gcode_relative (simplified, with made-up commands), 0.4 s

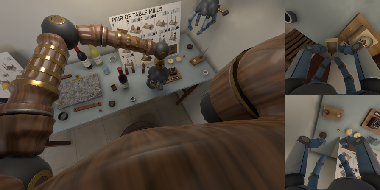R 651 -649 1098, 0 0 -100, 40 92 0, 70, tips 0 -45 179, 45 0 179, 0 45 178, -44 0 179. L 391 -245 934, -20 2 -98, 98 -10 -20, 37, tips 0 34 178, 34 -3 177, 0 -23 173, -22 0 173. Base. Camera 91 -25 1617, 36 -13 -92, -34 -94 0

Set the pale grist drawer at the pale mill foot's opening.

T1 G91 G1 X0.0 Y0.0 Z0.0 A0.0 B0.0 C0.0 S69.9
T2 G91 G1 X-1.9 Y-17.6 Z-7.1 A-7.2 B3.2 C-22.7 S21.9
